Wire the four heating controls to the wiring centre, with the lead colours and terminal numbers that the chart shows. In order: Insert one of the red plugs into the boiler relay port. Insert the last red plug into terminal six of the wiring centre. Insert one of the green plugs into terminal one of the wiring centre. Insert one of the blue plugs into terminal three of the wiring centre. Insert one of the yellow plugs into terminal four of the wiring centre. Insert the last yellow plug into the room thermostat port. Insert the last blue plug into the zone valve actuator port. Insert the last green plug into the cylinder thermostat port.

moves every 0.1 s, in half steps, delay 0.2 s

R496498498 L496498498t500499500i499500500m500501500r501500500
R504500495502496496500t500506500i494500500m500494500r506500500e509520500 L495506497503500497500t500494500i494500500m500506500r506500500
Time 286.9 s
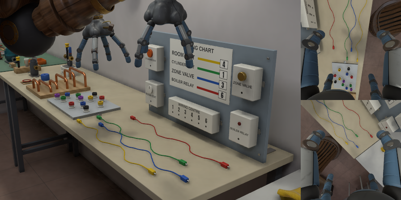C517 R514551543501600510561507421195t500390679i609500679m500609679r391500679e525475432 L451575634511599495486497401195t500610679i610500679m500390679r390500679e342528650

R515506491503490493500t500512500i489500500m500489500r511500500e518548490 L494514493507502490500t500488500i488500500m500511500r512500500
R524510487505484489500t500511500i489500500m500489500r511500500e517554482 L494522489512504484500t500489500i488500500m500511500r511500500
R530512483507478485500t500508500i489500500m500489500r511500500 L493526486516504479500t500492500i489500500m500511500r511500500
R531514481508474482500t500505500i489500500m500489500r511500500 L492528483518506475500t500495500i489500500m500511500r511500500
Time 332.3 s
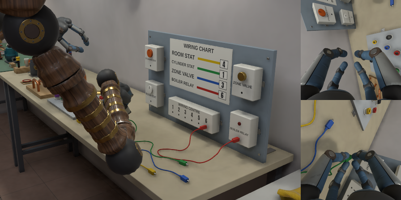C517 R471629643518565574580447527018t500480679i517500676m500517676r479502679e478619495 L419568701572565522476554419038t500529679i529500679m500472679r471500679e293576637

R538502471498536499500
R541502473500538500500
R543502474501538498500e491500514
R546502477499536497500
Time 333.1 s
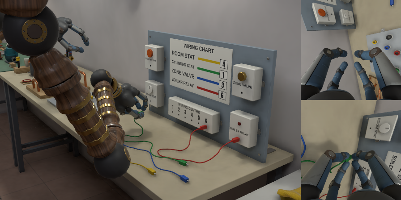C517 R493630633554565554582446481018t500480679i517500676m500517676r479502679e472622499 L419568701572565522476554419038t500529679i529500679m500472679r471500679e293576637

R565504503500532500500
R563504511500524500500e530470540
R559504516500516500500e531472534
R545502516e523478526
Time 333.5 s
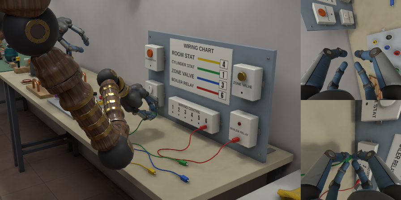C517 R507631633565564540576446463018t500480679i517500676m500517676r479502679e476617507 L419568701572565522476554419038t500529679i529500679m500472679r471500679e293576637

R531502514500502500500
R516500508
hold
hold
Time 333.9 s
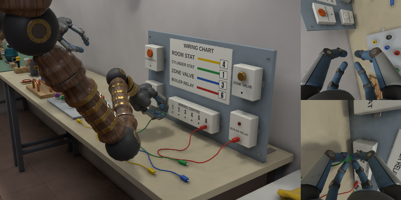C517 R515632637567564537574446460018t500480679i517500676m500517676r479502679e479614510 L419568701572565522476554419038t500529679i529500679m500472679r471500679e293576637

hold
R507498503
R515498511
R518498513
R518500513
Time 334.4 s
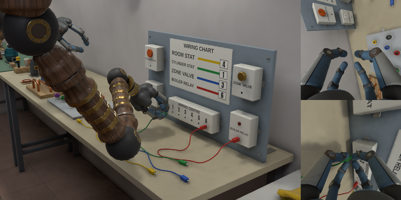C517 R516632638567564537574446460018t500480679i517500676m500517676r479502679e480613511 L419568701572565522476554419038t500529679i529500679m500472679r471500679e293576637

R517500510
R513498506
R511498505
R509496504
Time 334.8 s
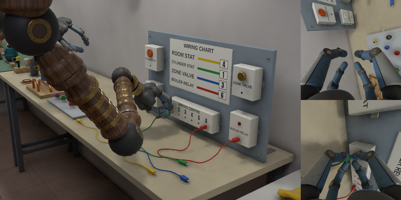C517 R520632641567564537574446460018t500480679i517500676m500517676r479502679e482611513 L419568701572565522476554419038t500529679i529500679m500472679r471500679e293576637

hold
hold
hold
R503502499t500505497i498500499m500498499r508496496
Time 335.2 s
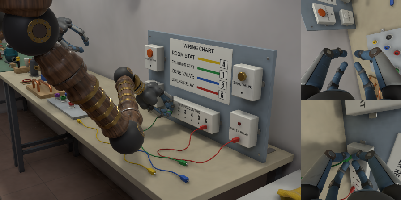C517 R521632642567564537574446460018t500480679i517500676m500517676r479501679e482610514 L419568701572565522476554419038t500529679i529500679m500472679r471500679e293576637

R504502500501500498500t500511494i489500494m500489494r516496491
R505502498t500518489i479500487m500479487r527496484
R505500498t500523486i475500482m500475482r534496478
R509500500i480502486m502480486r533493479
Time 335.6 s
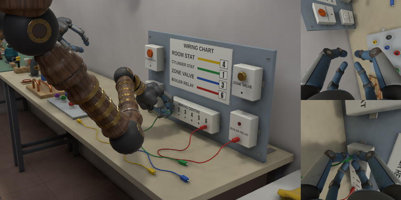C517 R521632642567564537574446460010t500481678i511500673m499511673r480502678e482610514 L419568701572565522476554419038t500529679i529500679m500472679r471500679e293576637

R511502501i483503488r532492479
R512504503i484503489r531491480
R514504504t500520488i485503489m504482487r530490480
R514504504
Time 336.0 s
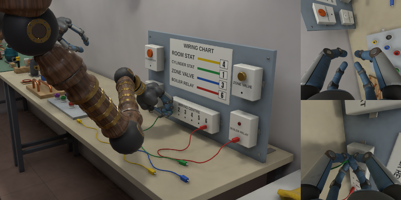C517 R522632642567564537574446460006t500483677i506497670m497508671r482504677e482610514 L419568701572565522476554419038t500529679i529500679m500472679r471500679e293576637

R516504503t500519489i486503490m504483488r529490481
R514504502
R511504501i487503491m503484489r528496481
R513504501m503485490r528496482
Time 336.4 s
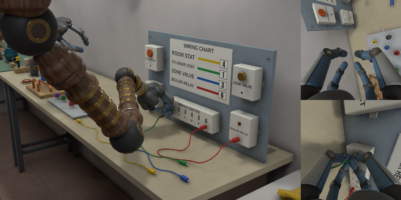C517 R523632643567564537574446460006t500482677i506497670m497508671r482504677e482610515 L419568701572565522476554419038t500529679i529500679m500472679r471500679e293576637

Rt500518489i488503492
Rm503486491r527495483
Ri489503492
Rr526495483
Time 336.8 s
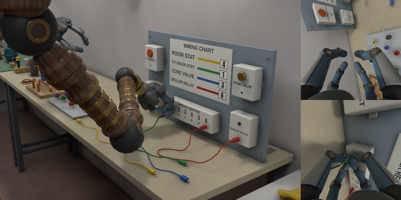C517 R523632643567564538574446460006t500483677i506497670m497508671r482505677e482610515 L418568701572565522476554419038t500529679i529500679m500472679r471500679e293576637

hold
R511504501t500513492i492502494m503489493r520496488
R505502498t500505498i497501498m501496498r507499497e507494503
R500500496t500499500i501500500m500501500r499500500
R496500494t500499500i501500500m500501500
R496500494t500498500i502500500m500502500r499499500
R493498490t500498500i502500500m500502500r498499500
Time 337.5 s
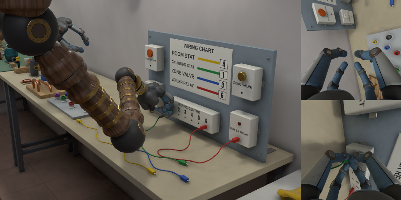C517 R523632643567564538574446460009t500481678i507497671m496509672r480506678e483610514 L419568701572565522476554419038t500529679i529500679m500472679r471500679e293576637

R490496489t500494500i508501502m501507502r494498500
R484494486t500492500i513502505m502512504r492496500
R477492483t500493501i515502506m502513505r494496501
R464486477500496500500i512502505m502511504
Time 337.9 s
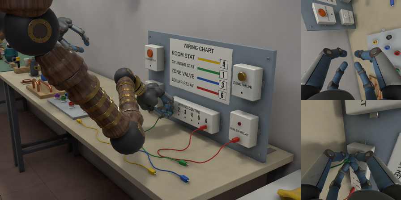C517 R521632642567564538574446460018t500476678i512497672m497514673r477504678e482611513 L419568701572565522476554419038t500529679i529500679m500472679r471500679e293576637

R454480470500492500500i508502504m502507503
R450478470498482499500m501504502r499499500e491520467
R448478474498470499500i503500501e494522455
R454482476500466500500i502500500e492522450
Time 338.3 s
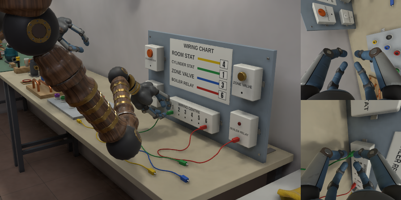C517 R512629637565564541576446464036t500471679i526500678m500527678r472501679e479615507 L419568701572565522476554419038t500529679i529500679m500472679r471500679e293576637

R456484480500464500500i501500500m500501500
R458486485500464500500
R459488488500464500500
R459490488500464500500
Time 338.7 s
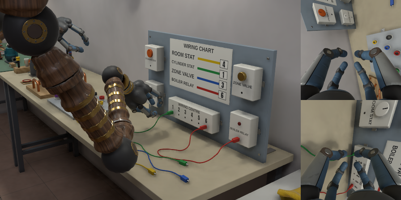C517 R502625633553564556582445485038t500471679i528500679m500528678r472500678e476620496 L419568701572565522476554419038t500529679i529500679m500472679r471500679e293576637

R461490489499464502500e503506469
R465490490499464502500e513500473
R464492492500464500500e514500475
R463492494500462500500e515498478
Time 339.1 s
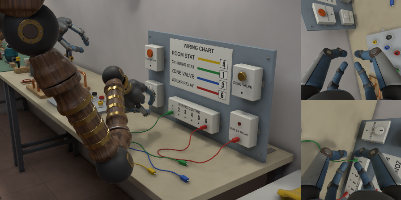C517 R493623631536564568583445508038t500471679i529500679m500528678r471500678e475623488 L419568701572565522476554419038t500529679i529500679m500472679r471500679e293576637

R464492492499462502500e522494481
R463494494499464502500e529488485
R464496497499464502500
R466496498499462502500
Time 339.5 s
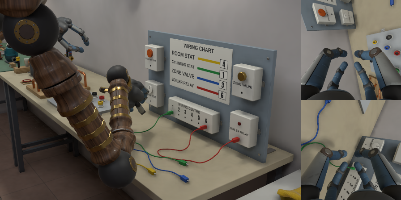C517 R484622631516565575578445531038t500471679i529500679m500528678r471500678e478622484 L419568701572565522476554419038t500529679i529500679m500472679r471500679e293576637

R464496497499462502500
R463498498500464500500
R461500499500464500500
R460502501497462501500
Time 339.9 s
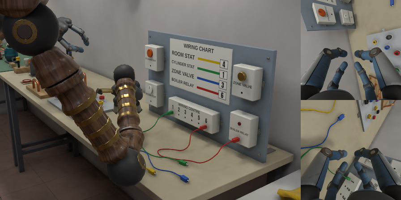C517 R475622631495565576566446551038t500471679i529500679m500528678r471500678e486618482 L419568701572565522476554419038t500529679i529500679m500472679r471500679e293576637

R458502500497462501500e550466516
R457506502499464502500e543468517
R459510503499466502500e535472520
R463516505500470500500e525478522
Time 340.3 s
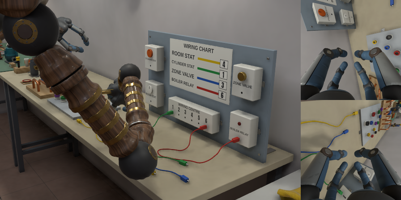C517 R465622631474566571550446568038t500471679i529500679m500528678r471500678e495612484 L419568701572565522476554419038t500529679i529500679m500472679r471500679e293576637

R468520503500476500500e516484518
R476524500499484502500
R487524500500490500500
R494516499
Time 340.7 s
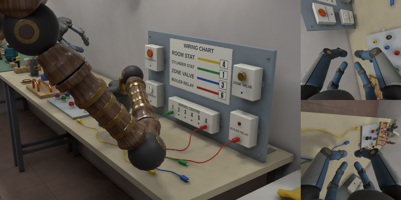C517 R457626632460566564535447577038t500471679i529500679m500528678r471500678e498609488 L419568701572565522476554419038t500529679i529500679m500472679r471500679e293576637

hold
hold
hold
R488516512
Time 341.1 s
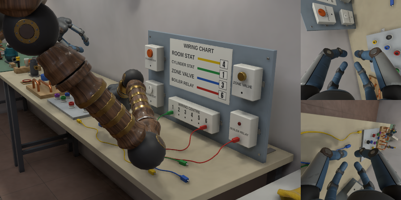C517 R456629632459566563533447578038t500471679i529500679m500528678r471500678e497610488 L419568701572565522476554419038t500529679i529500679m500472679r471500679e293576637

R478532529
R471544539501498503500
R469548543
R467546542e488498541
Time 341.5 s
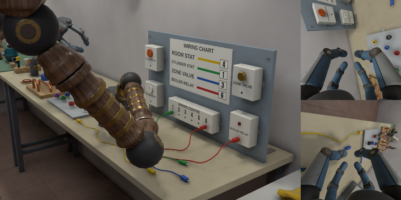C517 R451636638457566562533447578038t500471679i529500679m500528678r471500678e495610493 L419568701572565522476554419038t500529679i529500679m500472679r471500679e293576637

R470540537
R479530528 L500496496
R485522519
R491514511
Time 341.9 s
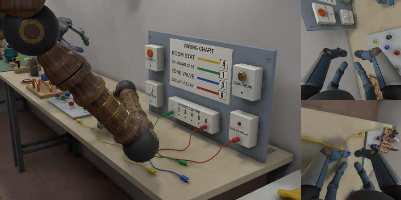C517 R445645647457566562532447578038t500471679i529500679m500528678r471500678e492610500 L419568701572565522476554419038t500529679i529500679m500472679r471500679e293576637

R495508506t500503500i498500500m500498500r502500500
R497502503t500505500i495500500m500493500r507500500
R499502497t500505500m500496500r509500500
R503502495t500505500i495500500m500495500r504500500
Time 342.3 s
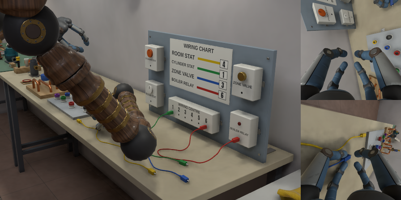C517 R444647649457565562533447578033t500474679i527500679m500526679r473500679e491610502 L419568701572565522476554419038t500529679i529500679m500472679r471500679e293576637

R501502494t500505500i495500500m500495500r504500500
R501502494t500501500i499500500m501500500r501500500
Rt500502498i497500498m500497498r506499497
R500500496r505498497
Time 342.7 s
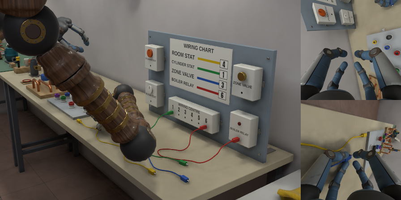C517 R444648649457565563533447578023t500478679i522500679m500521679r478502679e491610502 L419568701572565522476554419038t500529679i529500679m500472679r471500679e293576637

Rt500503499i496500499m500496499r506498498
R499492497i497500499
R499482497
R501470498
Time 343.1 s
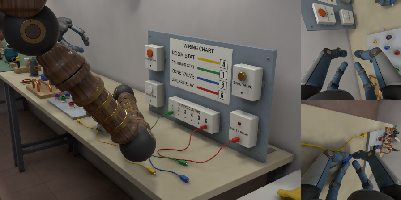C517 R444648648457565562533447578020t500478679i518500677m500518677r480502679e491610501 L419568701572565522476554419038t500529679i529500679m500472679r471500679e293576637

R501462498
R499462497
R499466497t500504498r504496498
R499478497
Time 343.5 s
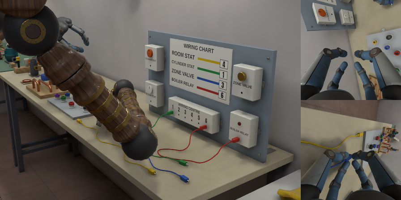C517 R444641648457565562533447578020t500478679i518500677m500518677r481502679e493609502 L419568701572565522476554419038t500529679i529500679m500472679r471500679e293576637

hold
hold
hold
R515484487500506500500e509496491
R531472475500512500500
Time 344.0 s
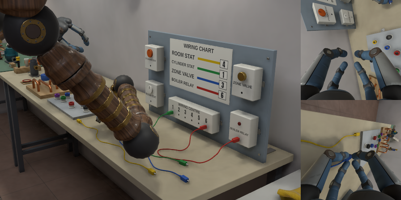C517 R444639649457565562533447578019t500479679i518500677m500517677r481502679e493608503 L419568701572565522476554419038t500529679i529500679m500472679r471500679e293576637

R544468463500522500500
R548474454500530500500
R551478451501536498500
R550482453501538498500e458540448
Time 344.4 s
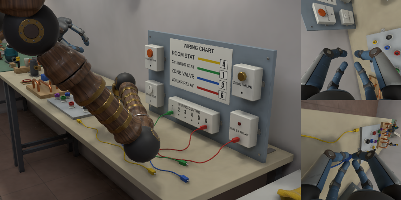C517 R452633643465565567542447573019t500479679i518500677m500517677r481502679e491612493 L419568701572565522476554419038t500529679i529500679m500472679r471500679e293576637

R547486456500538500500e452538456
R546490457500538500500e442536462
R545492459500540500500e437534469
R544494463500540500500
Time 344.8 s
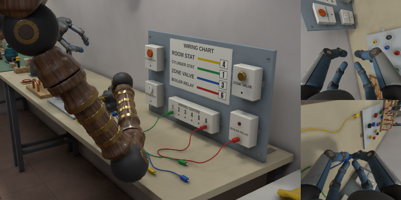C517 R464630633485565575561446559019t500479679i518500677m500517677r481502679e480621482 L419568701572565522476554419038t500529679i529500679m500472679r471500679e293576637

R543496465501538498500
R543498465499538497500
R543498465498540499500
R544498467500540500500
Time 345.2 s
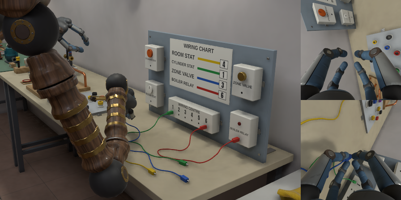C517 R474629626507564576575446538019t500479679i518500677m500517677r481502679e465628477 L419568701572565522476554419038t500529679i529500679m500472679r471500679e293576637

R547498471501540498500e456510504
R547500471499538497500
R547502473498538499500
R549502474500540500500
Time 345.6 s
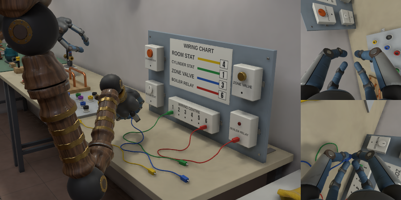C517 R485628619529564571583446515019t500479679i518500677m500517677r481502679e454631477 L419568701572565522476554419038t500529679i529500679m500472679r471500679e293576637

R554500479501540498500
R557502482501538498500
R561504486498538499500
R566504491498538499500
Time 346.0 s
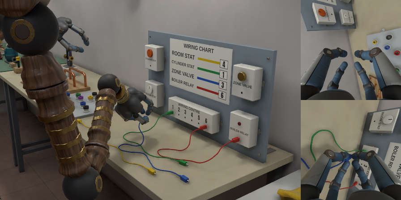C517 R497628614548564560584446491019t500479679i518500677m500517677r481502679e455630480 L419568701572565522476554419038t500529679i529500679m500472679r471500679e293576637

R572504498501538498500e568474538
R573504505501536498500e568470543
R568502514500526500500e563470545
R561502520500516500500e553472538
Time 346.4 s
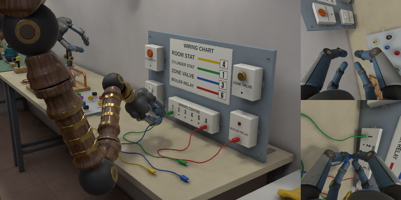C517 R513630613563564544577446467019t500479679i518500677m500517677r481502679e468625488 L419568701572565522476554419038t500529679i529500679m500472679r471500679e293576637

R551502519500508500500e540476527
R535502516e527482517
R518500508
hold
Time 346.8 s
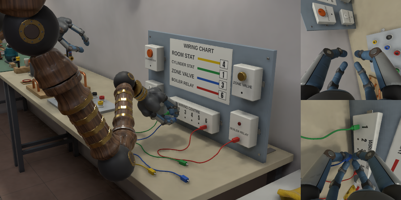C517 R526631618568564536573446459019t500479679i518500677m500517677r481502679e477620494 L419568701572565522476554419038t500529679i529500679m500472679r471500679e293576637

hold
hold
hold
hold
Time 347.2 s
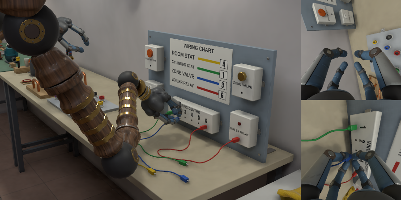C517 R527631619568564536573446459019t500479679i518500677m500517677r481502679e478620494 L419568701572565522476554419038t500529679i529500679m500472679r471500679e293576637

R499500497
hold
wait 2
R505500503
R514502509
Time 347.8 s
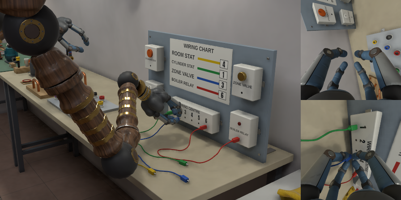C517 R527631619568564536574446459019t500479679i518500677m500517677r481502679e477620494 L419568701572565522476554419038t500529679i529500679m500472679r471500679e293576637

R520502514
R520500514
R516498509
R513498506502500501500
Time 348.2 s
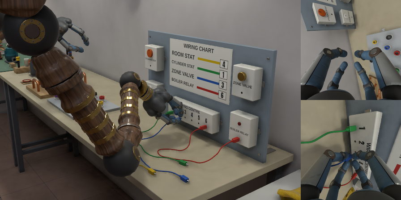C517 R531632621568564536573446459019t500479679i518500677m500517677r481502679e480618496 L419568701572565522476554419038t500529679i529500679m500472679r471500679e293576637

R511498505
R509498504
hold
R503498497
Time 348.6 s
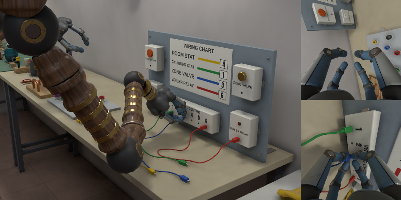C517 R533632623567564537574446459019t500479679i518500677m500517677r480502679e481617498 L419568701572565522476554419038t500529679i529500679m500472679r471500679e293576637

R503498497
hold
Rt500506497i497500498m500497498r507496496
R503500497501500498500t500512493i487500493m500487492r518495490
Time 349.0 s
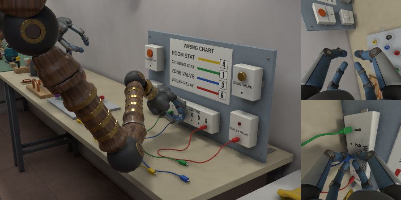C517 R533632624567564537574446459019t500479679i518500677m500517677r480502679e482617498 L419568701572565522476554419038t500529679i529500679m500472679r471500679e293576637

R503502499t500520488i477500485m500477484r528495482
R503502499t500523486i475500483m500476483r533495478
R504502500i481502486r531491478
R507502499i484504488
